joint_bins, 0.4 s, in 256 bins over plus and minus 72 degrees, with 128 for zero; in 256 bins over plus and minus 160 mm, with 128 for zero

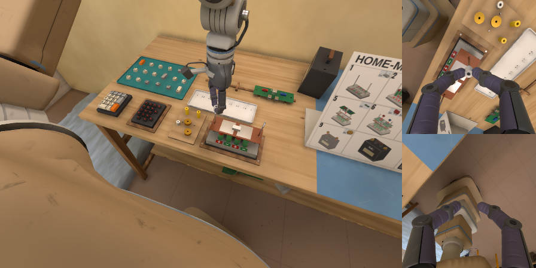R joints 146 39 -122 130 -67 33 -63, 302 -268 222, 0 0 -100, -50 -86 0, 25, tips 0 -21 146, 0 21 147. L joints 124 23 -118 105 -67 25 39, 392 204 158, 0 -1 -100, 65 76 -1, 7, tips 0 12 145, 0 -12 146. Torso joints 464. Base. Head 35 56. Camera 83 40 522, 46 32 -83, 57 -82 0

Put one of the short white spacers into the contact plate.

128 128 128 128 128 128 128 50 128 128 128 128 128 128 120 128 126 129 132 119 129 0 128 128 128 128 128 128 128 128 128 128 128 128
